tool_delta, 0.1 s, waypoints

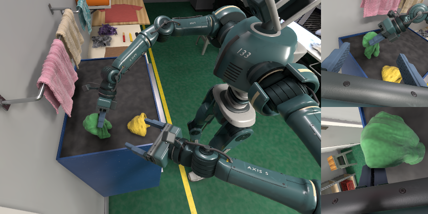R -225 584 360, -25 77 -58, -15 56 81, 3. L -47 448 245, -82 27 50, 51 -1 86, 90. Base. Camera 1639, 3 79 62, 100 -4 0

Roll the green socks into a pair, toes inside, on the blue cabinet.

R498508501495500498501 L500500500 B499499499
